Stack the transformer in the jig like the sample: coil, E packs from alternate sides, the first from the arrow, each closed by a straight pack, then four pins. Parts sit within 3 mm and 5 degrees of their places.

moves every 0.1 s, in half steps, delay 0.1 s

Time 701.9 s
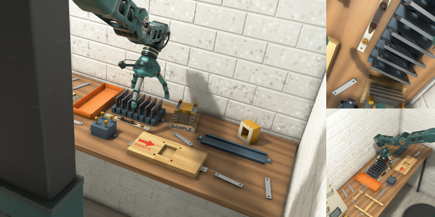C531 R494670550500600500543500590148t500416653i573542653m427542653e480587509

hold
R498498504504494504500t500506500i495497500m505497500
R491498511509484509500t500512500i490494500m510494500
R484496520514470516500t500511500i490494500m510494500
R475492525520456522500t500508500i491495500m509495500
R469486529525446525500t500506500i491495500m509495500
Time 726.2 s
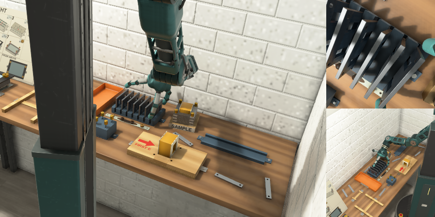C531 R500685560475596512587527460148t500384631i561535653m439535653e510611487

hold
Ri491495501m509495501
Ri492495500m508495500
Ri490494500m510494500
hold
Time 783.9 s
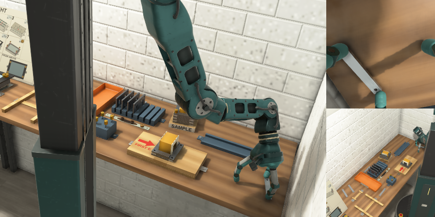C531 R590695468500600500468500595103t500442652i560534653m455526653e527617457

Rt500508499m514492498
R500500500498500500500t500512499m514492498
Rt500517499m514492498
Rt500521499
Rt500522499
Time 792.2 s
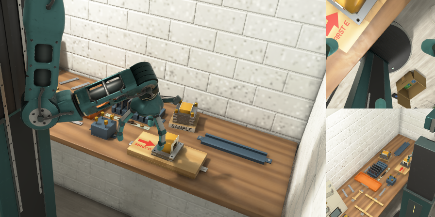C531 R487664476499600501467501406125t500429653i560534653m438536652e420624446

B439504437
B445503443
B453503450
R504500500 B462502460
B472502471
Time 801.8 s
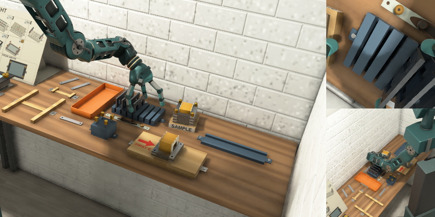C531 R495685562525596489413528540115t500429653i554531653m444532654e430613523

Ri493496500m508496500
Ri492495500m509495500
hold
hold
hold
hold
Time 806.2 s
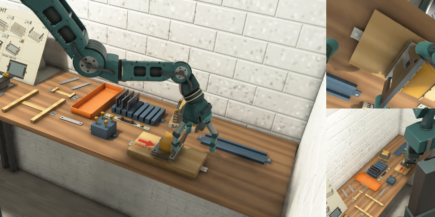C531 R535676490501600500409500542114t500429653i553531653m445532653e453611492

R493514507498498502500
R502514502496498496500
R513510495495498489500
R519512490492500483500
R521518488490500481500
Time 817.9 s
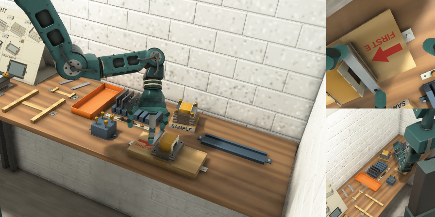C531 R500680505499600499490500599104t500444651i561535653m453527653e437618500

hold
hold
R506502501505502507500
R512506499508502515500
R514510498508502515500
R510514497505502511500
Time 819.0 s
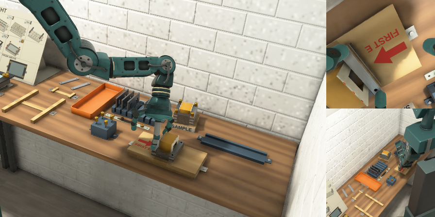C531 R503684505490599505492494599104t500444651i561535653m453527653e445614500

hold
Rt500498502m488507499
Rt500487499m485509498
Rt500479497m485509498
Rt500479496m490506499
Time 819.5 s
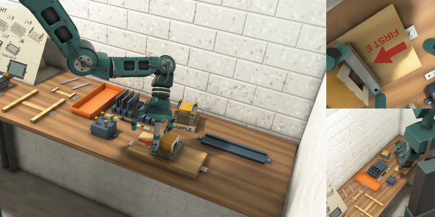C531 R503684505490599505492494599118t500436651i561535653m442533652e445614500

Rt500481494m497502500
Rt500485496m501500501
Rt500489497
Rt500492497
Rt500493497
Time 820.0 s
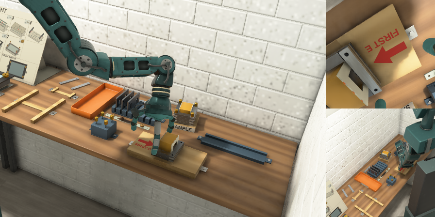C531 R503684505490599505492494599139t500410645i561535653m438536653e445614500

Rt500493497
Rt500493497
Rt500492497
R500498500502498500500t500492496
R499482506502496500500t500492496
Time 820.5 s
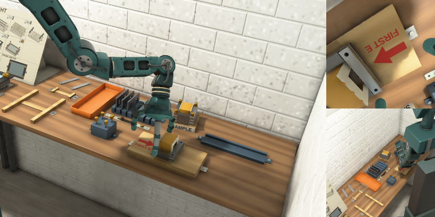C531 R503683505490599505491494599148t500396639i561535653m438536653e445614500

R496464514502492500500t500493496
R492454533504482498500t500492495
R488458555506472499500t500493495
R485466567508466499500
R484474573508462499500
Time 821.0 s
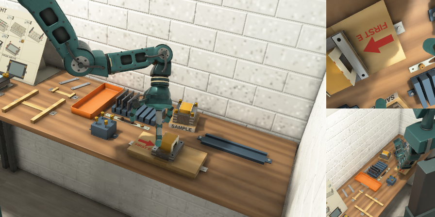C531 R501674514490599507476491597148t500385632i561535653m438536653e441616503

R483482581510460501500
R482486591512456501500
R481490600512450501500
R478496610514444504500
R475504614513444506500
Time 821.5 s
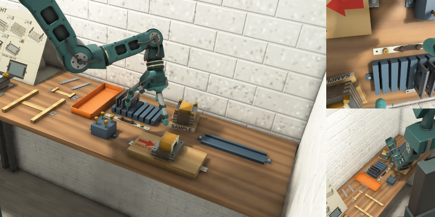C531 R495670540484598512436481574148t500384631i561535653m438536653e438615510

R477510612513446506500
R481520597511452505500
R485528577509462505500
R490534551506474503500
R495534528504484500500
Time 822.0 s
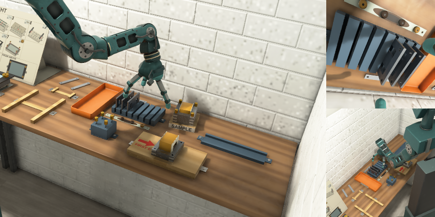C531 R490675562475596512415473544148t500384631i561535653m438536653e441611519

R497522510
hold
hold
hold
R500514500
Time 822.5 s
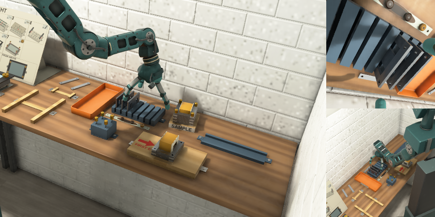C531 R490679564475596512412472540148t500384631i561535653m438536653e441611520

R500528500
R500536500
R502534500
R502532500
R500530500
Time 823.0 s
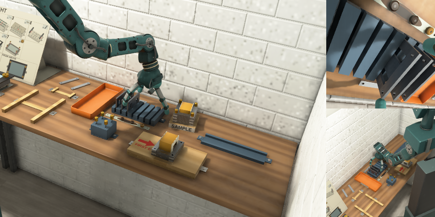C531 R490687564475596512413472540148t500384631i561535653m438536653e442609521

R500518500
R500506500
hold
hold
Ri491495501m510494501
hold
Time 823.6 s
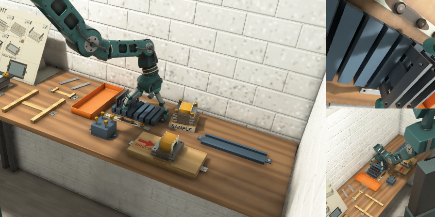C531 R490689564475596512412472540148t500384631i560534653m441534653e443609522

Ri492495501m509495501
Ri493496500m509495500
Ri492495500m511494500
hold
hold
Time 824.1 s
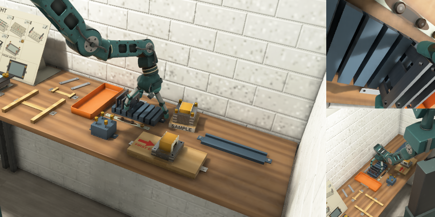C531 R490689564475596512413472540144t500384631i555532654m447531653e443609522

Rm509495500
hold
hold
Ri491495500m511494500
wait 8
R500480500
R502458498
R505444492
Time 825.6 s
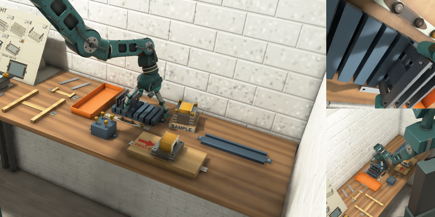C531 R490684564475596512412473540144t500384631i555532653m447531653e442610521

R506440483498500500500
R512448467498500496500
R515458451497500494500
R521468434497500494500
R527470420495500493500
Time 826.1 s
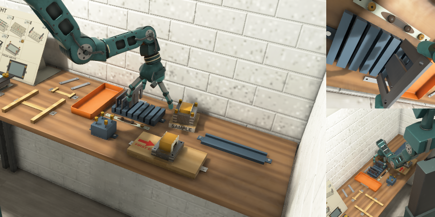C531 R495673552480598510411478540144t500384631i555532653m447531653e438614514

R533474405495500491500
R538476394495498489500
R541482386493498487500
R539486384493500487500
R539492384493500487500
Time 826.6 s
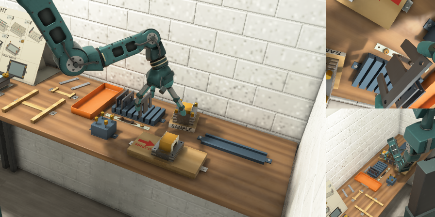C531 R504668526489599505409488541144t500384631i555532653m447531653e435618502

R539496386493500487500
R536506393493498487500
R532514407493498489500
R525524436495500493500
R518528468498500496500
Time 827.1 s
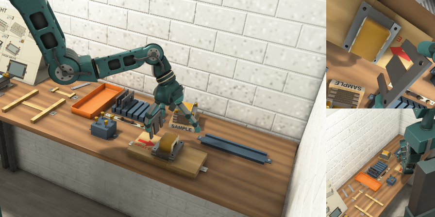C531 R513672500499600500408499540144t500384631i555532653m447531653e433620494

R509520489
hold
hold
hold
hold
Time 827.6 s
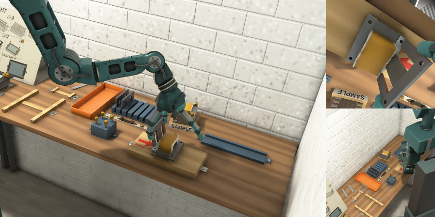C531 R514673499500600500408500540144t500384631i555532653m447531653e434620494

R502510502
R502520502498498500500
R493520507
R481514510
R473516511
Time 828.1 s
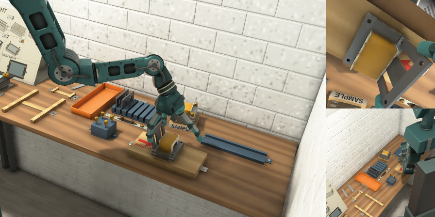C531 R513677501500600499408500539144t500384631i555532653m447530653e432620494

R471522511
R477528511
R483530508
R494528503
R502522500
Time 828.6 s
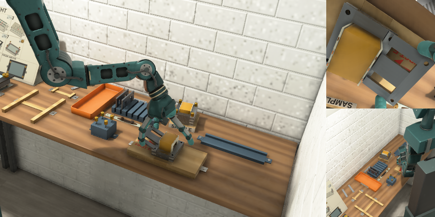C531 R508684503500600499408500539144t500384631i555532653m447530653e428622494

R504512498
hold
hold
hold
R502500500
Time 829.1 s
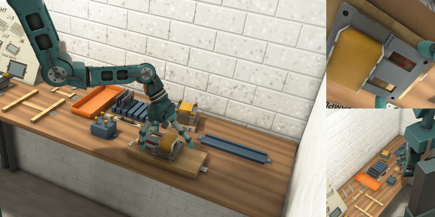C531 R508686503500600499408500539144t500384631i555532653m447530653e428622494

R506500497
R509498495
R511498493
R511498493
R511496495
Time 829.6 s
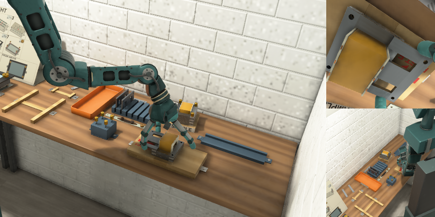C531 R510686501500600499408500539144t500384631i555532653m447530653e430621494

R511494495
R511494495
R511496495
R511498495
R511498495
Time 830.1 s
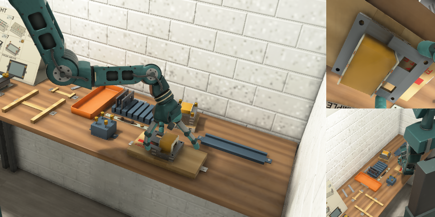C531 R514685500500600499408500539144t500384631i555532653m447530653e433620494

R511500495
R511500495
R511498495
R511498495
R511498495
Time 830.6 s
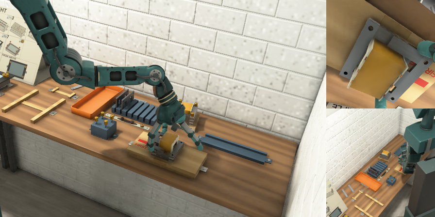C531 R516685499500600499408500539144t500384631i555532653m447530653e435619494

R511498495
R511498495
R511500495
R511500495
R511502495
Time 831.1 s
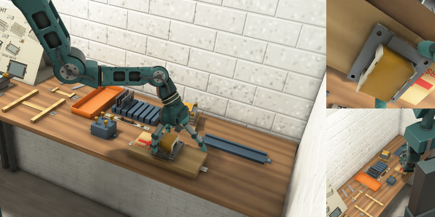C531 R519685498500600499408500539144t500384631i555532653m447530653e438618494

R510502497
R506502497
R502500498
hold
hold
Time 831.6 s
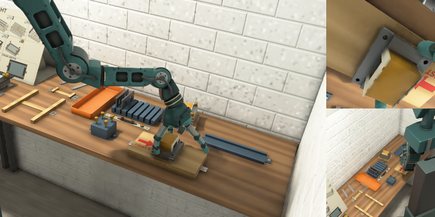C531 R520685497500600499408500539144t500384631i555532653m447530653e440618494

Rt500503502i503502500m498501500
Rt500515512i505503500m491505499
Rt500515512i512507497m489506498
Rt500516512i512507497m491505499
Rt500514508i512507496m496502500
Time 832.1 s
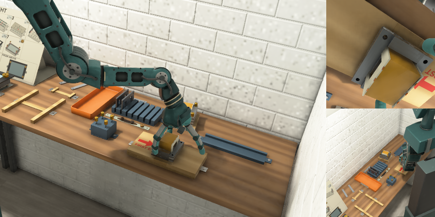C531 R520685497500600499408500539148t500402646i567539651m437537652e440618494

Rt500511506i512507495m500500501
Rt500509504i512507495m502499501
Rt500506502i512507494m502499500
Ri511506494
Rt500503501i509505495
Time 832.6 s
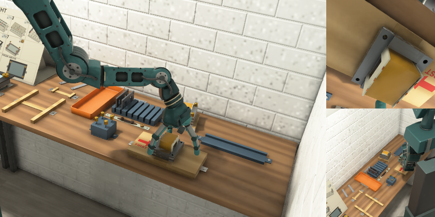C531 R520685497500600499408500539148t500414651i583548644m438536653e440618494

Rt500503501i507504496
Ri505503497
R500498502t500502500i505503497
R495484511500496500500i504502497
R489468523500490502500t500501500i504502498
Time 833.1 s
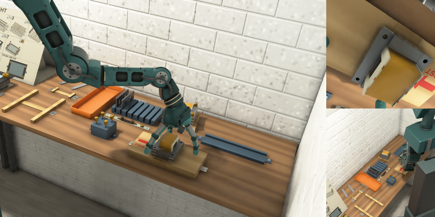C531 R520683499500600499407500537148t500418652i593554638m438536652e439618494

R477464544498482502500t500502500i504502498
R467470565498476504500i504502498
R457478580498470504500i504502497
R454482583496468504500t500502500
R445486593496464504500
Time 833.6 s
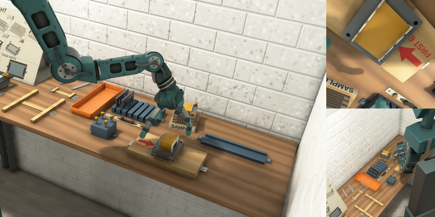C531 R511677514498600496401499517148t500420652i599557635m438536652e432620498

R438488604495460506500
R432490605495458506500t500501500
R435492599496460504500t500501500
R438494590496462504500t500501500
R438496584496466504500t500501500
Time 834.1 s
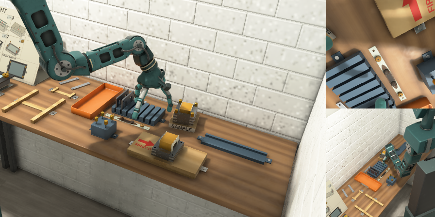C531 R493674542498599489403495478148t500422652i599557634m438536652e426621503

R439498578496468502500t500501500
R439498576496468502500t500501500
R437500576496466502500t500501500
R435500577496466502500t500501500
R433502573496468502500t500502500
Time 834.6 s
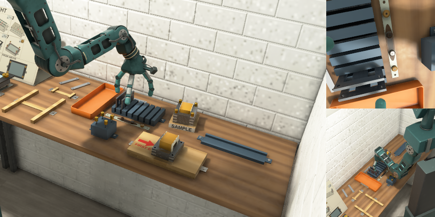C531 R476674562501599484414493450148t500424652i599557634m438536652e422621509

R434500571496468502500
R434502567496468502500t500502500
R432504567496468500500t500502500
R424506570496466500500t500502500
R415506575496462500500t500502500
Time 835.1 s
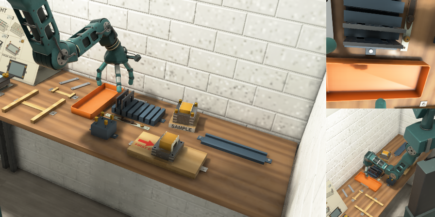C531 R457675580507598481432490427148t500428652i599557634m438536652e418619516

R409510578496460500500t500503500
R407512578494460497500t500503500
R410514570496462498500t500503500
R416516563496464500500t500503500
R424520554496468500500
